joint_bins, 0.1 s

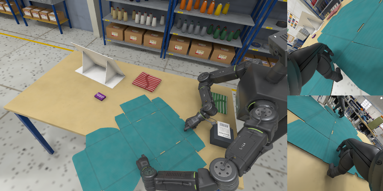R joints 48 13 -98 117 8 -75 66, 313 126 4, 7 6 -100, 72 68 9, 29, tips 14 11 90, 13 68 91, 5 37 63, -8 34 56, -18 33 50. L joints 61 67 -89 56 146 -53 -94, 507 464 5, 6 -9 -99, -59 80 -11, 27, tips 12 -12 90, 13 -68 91, 5 -36 63, -8 -34 56, -18 -33 50. Torso joints 718. Base. Camera 448 786 906, 21 -66 -72, -93 -37 7

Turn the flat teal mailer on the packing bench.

128 130 128 131 129 127 128 42 128 128 128 128 128 128 128 128 128 128 128 128 128 128 128 129 127 129 123 128 125 128 83 128 128 128 128 128 128 128 128 128 128 128 128 128 128 128 128 128 128 128
